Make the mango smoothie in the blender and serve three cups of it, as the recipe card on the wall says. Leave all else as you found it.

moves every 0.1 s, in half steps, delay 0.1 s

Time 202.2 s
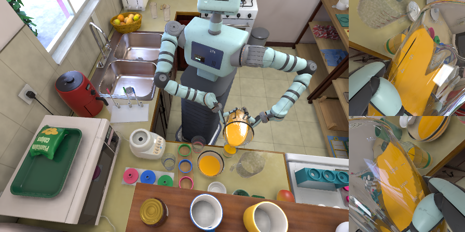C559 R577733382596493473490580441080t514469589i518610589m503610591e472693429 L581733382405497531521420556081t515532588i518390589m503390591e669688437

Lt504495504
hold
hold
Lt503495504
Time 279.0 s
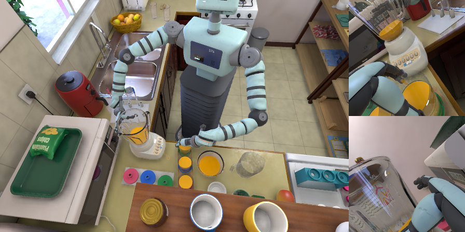C559 R427721373587496451451486414080t513469589i518610590m503610591e423680463 L504749355499598520600500505079t514507604i518413605m503418606e596704371

hold
hold
hold
hold
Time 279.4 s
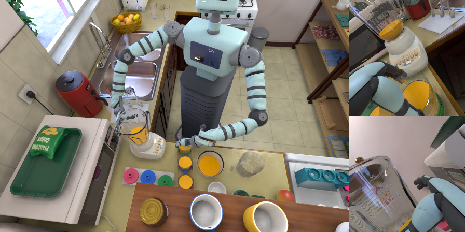C559 R427721373587496451451486414080t513469589i518610590m503610591e423680463 L504749355499598520600500505081t513508604i518412604m503418606e596704371

hold
hold
L502496502
hold
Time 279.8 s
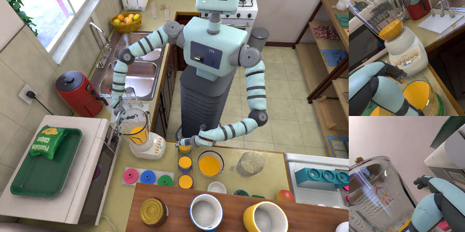C559 R427721373587496451451486414080t513469589i518610590m503610591e423680463 L504749355499598520600500505081t513508604i518412604m503418606e596704371

hold
hold
L502496502
hold
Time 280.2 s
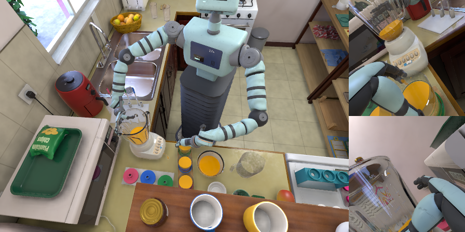C559 R427721373587496451451486414080t513469589i518610590m503610591e423680463 L504749355499598520600500505081t513508604i518412604m503418606e596704370

hold
L500496502
L502496502
hold
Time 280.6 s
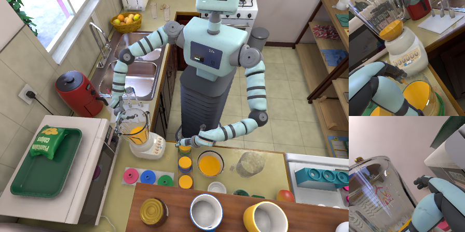C559 R427721373587496451451486414080t513469589i518610590m503610591e423680463 L504749355499598520600500505081t513508604i517412604m503418606e596704370

hold
hold
R501494504 Lt499484503i500507502
R497486505498500502500 L500500502t499492502i500504501m500505500
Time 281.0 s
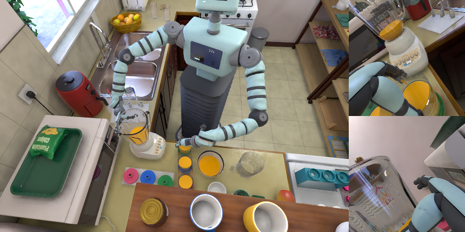C559 R427721373587496451451486414080t513469589i518610590m503610591e423680463 L504749355499598520600500505081t513508604i518412604m503418606e596704370

R492476510499500504500 L500504502t500501500i499500500m500499500
R484456518497500507500 Li500499499
R474434522498500509500 L502500502t499500500i500498499m500498500
R467414528498500517500 Lt499500500i500498499m500498500
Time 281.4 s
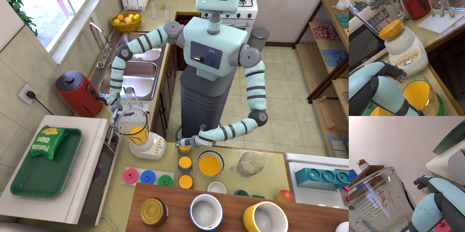C559 R424714375587499451451483414080t513469589i518610590m503610591e421675466 L504750355499598520600500505081t513511603i518411604m503416606e596704371

R464402531495500524500 L502498502t499502499i500496498m500497500
R465402528494500526500 Lt499509495i500490493m500487495
R470414523494500526500 L502494502t498511493i500490493
R476438514495500522500 L502486502t500507496i500494496
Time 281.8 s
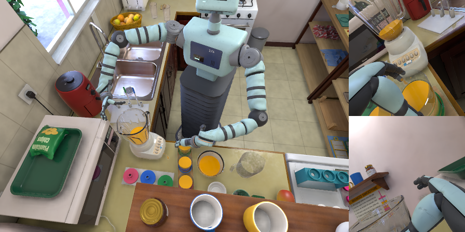C559 R416695381586513450455471415080t513469589i518610590m503610591e418659474 L504750355499598520600500505081t512516601i518404600m503408604e596705371

R485462507495500515500 L502478500t501502499i500500501
R495480503 L502464498t501499501i500503503
L503450497500502500500
L509442504495504497500t500499500
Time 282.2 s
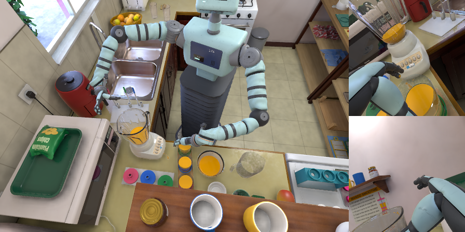C559 R412688382584520450458465416080t513469589i518610590m503610591e418654477 L504744354499598520600500505081t513519599i518402599m503402601e596702370

L516438515490508494500
L530438534482516486500
L543444552477522479500
L548454559474522477500
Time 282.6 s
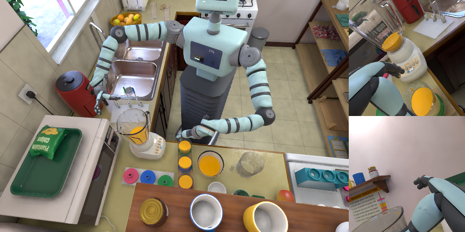C559 R413688382584519450458465416080t513469589i518610590m503610591e418654478 L508731359508599509600492496081t513519599i518403600m503402601e599693366

L548464557476522477500
L535476543484516483500
L518486527491508490500
L507492513496504493500
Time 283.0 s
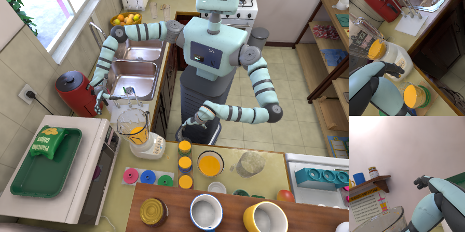C559 R413688383584519450458465416080t513469589i518610590m503610591e418654477 L517725368521597492597478486081t513519599i518403600m503402601e603683364

L503496505
L502496502500500500500
R502496502
hold
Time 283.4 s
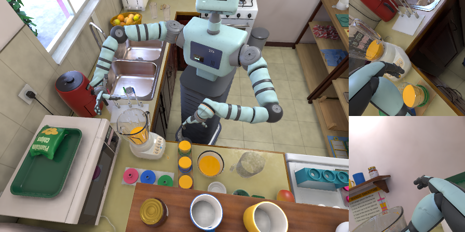C559 R412688382584519450458465416080t513469589i518610590m503610591e418654477 L518724369524597490596475485081t513519599i518403600m503402601e602682364

hold
B500500495
L502498502 B500500485
B500501475
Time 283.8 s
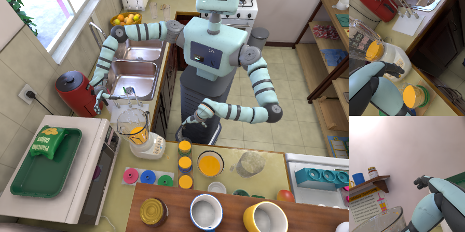C559 R412688384584519449457465417080t513469589i518610590m503610591e418654478 L517724370523597490595475484081t513519599i518403600m503402601e601682363

B501501465
B501501456
B501501448
B501501441
